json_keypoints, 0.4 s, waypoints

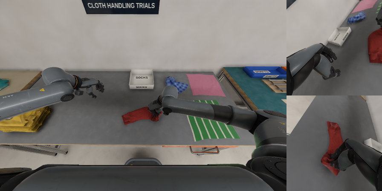R 427 -88 863, -11 -27 -96, 34 90 -29, 0, tips 15 36 124, 24 50 125, 6 50 125, -13 48 121. L 494 275 1009, 1 0 -100, -89 45 -1, 36, tips 17 -21 123, 26 -73 125, 6 -73 125, -15 -73 121. Base. Head 0 52. Camera 126 0 1456, 62 0 -79, 0 -100 0
{"right": {"points": [439.9, -56.0, 977.9, 423.5, -96.9, 865.9, 430.2, -79.0, 860.1], "thumb": [14.6, 36.1, 123.5], "index": [23.7, 50.2, 124.9], "middle": [5.6, 50.1, 124.6], "ring": [-12.6, 47.8, 121.1]}, "left": {"points": [492.7, 274.6, 1129.3, 468.8, 287.6, 1009.1, 519.0, 262.3, 1009.5], "thumb": [17.0, -20.5, 123.4], "index": [25.9, -73.3, 125.0], "middle": [5.6, -73.1, 124.8], "ring": [-14.9, -73.4, 121.4]}, "base": [0.0, 0.0, 0.000], "head": [-0.002, 0.908]}

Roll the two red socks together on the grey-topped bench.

{"right": {"points": [449.9, -12.0, 964.4, 432.6, -79.5, 866.3, 436.8, -62.8, 856.1], "thumb": [22.5, 73.0, 104.2], "index": [21.9, 27.3, 113.4], "middle": [5.6, 38.9, 118.5], "ring": [-13.1, 48.0, 121.1]}, "left": {"points": [492.6, 274.4, 1129.2, 468.6, 287.4, 1009.0, 519.0, 262.0, 1009.5], "thumb": [17.0, -20.6, 123.4], "index": [26.0, -73.2, 125.0], "middle": [5.6, -73.0, 124.8], "ring": [-15.4, -73.6, 121.4]}, "head": [0.000, 0.908]}
